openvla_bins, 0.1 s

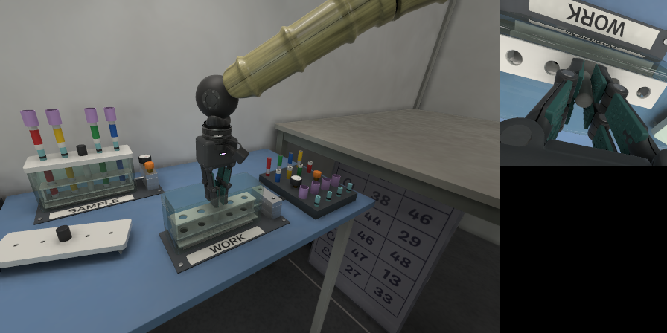R -83 70 551, -7 91 40, -82 18 -55, 12. Camera 1244, 6 -91 -40

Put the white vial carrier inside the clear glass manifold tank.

128 128 128 128 128 128 21
